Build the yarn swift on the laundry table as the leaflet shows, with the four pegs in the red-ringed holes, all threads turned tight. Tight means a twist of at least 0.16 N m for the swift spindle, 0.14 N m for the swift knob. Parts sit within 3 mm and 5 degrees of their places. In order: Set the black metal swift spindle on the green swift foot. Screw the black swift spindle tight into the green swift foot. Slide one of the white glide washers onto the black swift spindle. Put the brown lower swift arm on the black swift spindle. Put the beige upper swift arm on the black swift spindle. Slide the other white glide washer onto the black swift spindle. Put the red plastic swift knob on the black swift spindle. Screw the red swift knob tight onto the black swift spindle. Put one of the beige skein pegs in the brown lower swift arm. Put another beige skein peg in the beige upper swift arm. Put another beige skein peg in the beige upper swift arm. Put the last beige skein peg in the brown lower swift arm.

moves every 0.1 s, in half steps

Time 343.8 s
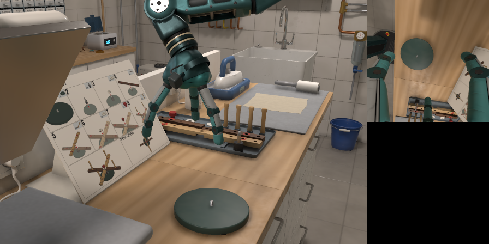C520 R503566432500600500428500570147t500416653i573542653m427542653e554490441

hold
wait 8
R496502500499498503500
R475508500496486518500t500506500i495497500m505497500
R456514498493476531500t500512500i490494500m510494500
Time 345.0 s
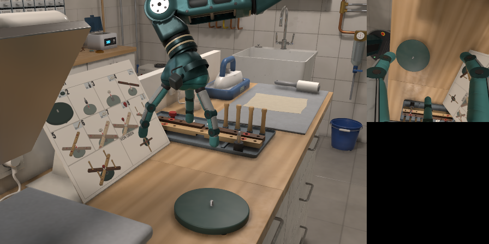C520 R499568432492600498424496565144t500420653i570540653m430540653e554490441

R465510498494482523500t500511500i490494500m510494500
R487504500t500509500i491495500m509495500
Rt500506500i491495500m509495500
Rt500505500i491495500m509495500
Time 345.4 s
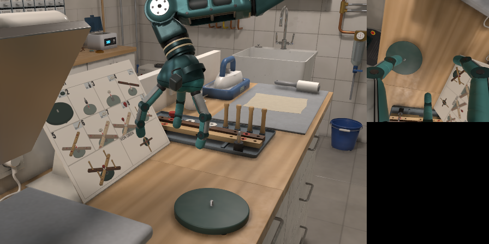C520 R496568432485599495421491560117t500432653i557533653m443533653e554491442

Rt500505500i491495500m509495500
Rt500507500i491495500m509495500
Rt500508500i491495500m509495500
Rt500508500i490494500m510494500 B500500495
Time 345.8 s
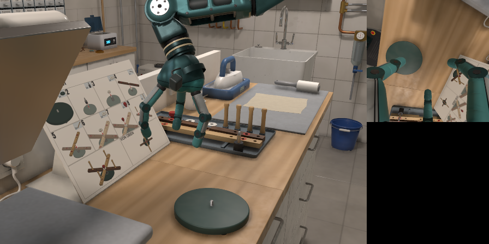C520 R496568432485599495421491561094t500440653i547527653m453527653e554491442

R500500500t500508500i490494500m510494500 B500500485
Rt500508500i490494500m510494500 B500500473
R502500504t500508500i489494500m511494500 B500500461
Rt500509500i489494500m511494500 B500500450
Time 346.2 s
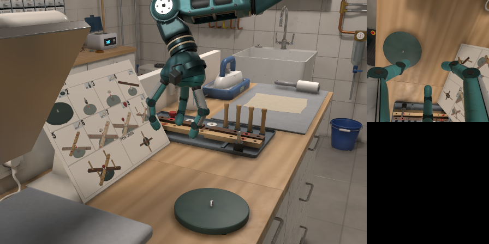C520 R498569446485599496427491567069t500450653i534520653m466520653e555491449

R500500504t500512500i489494500m511494500 B500500440
Rt500512500i489493500m511493500 B500500433
R501500502t500513500i490494500m510494500 B500500428
Rt500513499i494497499m506497499 B500500424
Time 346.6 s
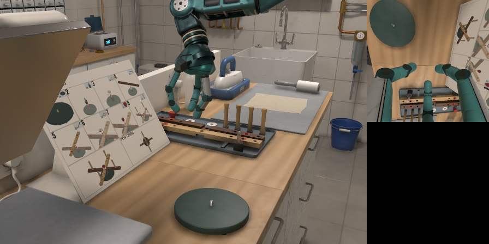C520 R506569478485599499442491581039t500466653i522513653m478513653e562491467

Rt500513499i496498499m504498499 B500500422
Rt500506498i491495496m509495496 B500500423
Rt500501500i499500500m501500500 B500500425
Rt500503501 B500500429
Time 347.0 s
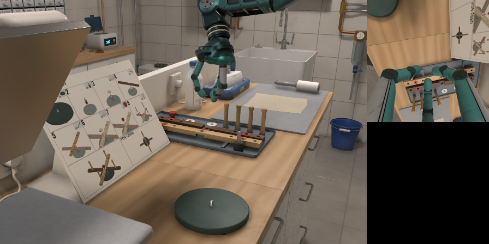C520 R522569510485599503462491592027t500474652i517510651m483510651e575491487

Rt500510497i490494495m510494495 B500500436
Rt500500501i501501501m498501501 B500500445
Rt500500501 B500500455
B500500465
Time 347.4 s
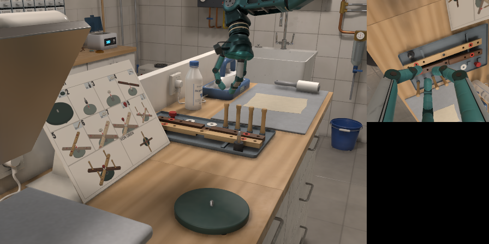C520 R538569529485599505477492597025t500477653i517510652m482510652e587491499

R499500497 B500500477
B500500490
R496498499 B506500498
R496498499 B519500501
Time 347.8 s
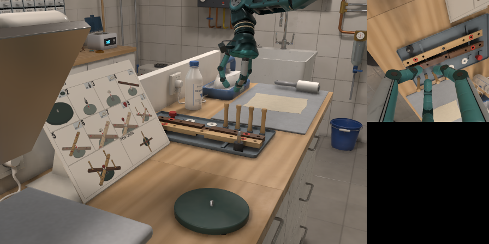C520 R541568533485599506480491598027t500478653i519511653m481511653e591491503

B534500501
B546500500
B554500500
B558500500
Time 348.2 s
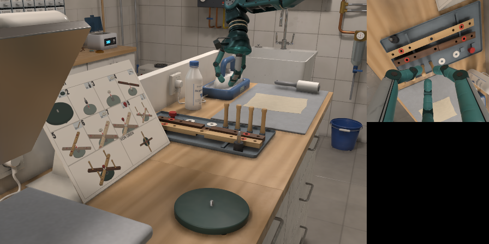C520 R539569555486599506480491598027t500478653i519511653m481511653e589491521

B557500500
B550500500
B539500500
B526500500
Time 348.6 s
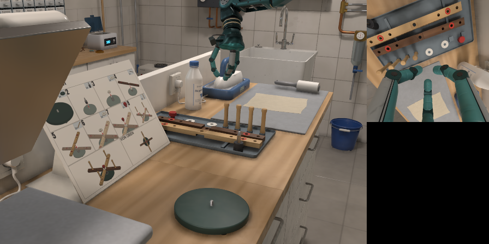C520 R537569575486599505480492598027t500478653i519511653m481511653e587491542

hold
B502500507
B499500519
R499498493 B499500533
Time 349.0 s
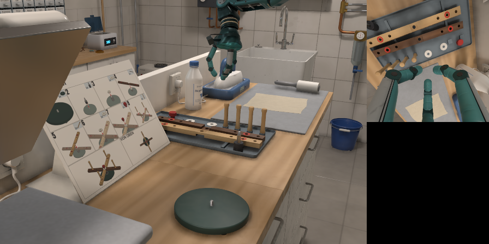C520 R533568571485599505476491597027t500478653i519511653m481511653e585491544

R496502500 B499500545
B500500556
R497502501500498500500 B501500565
B501500571
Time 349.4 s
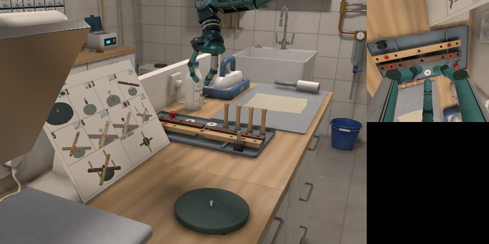C520 R516569550485599502459491591027t500478653i519511653m481511653e573492532

R500498496 B500500574
R501498496 B499500576
B500500574
B500500570
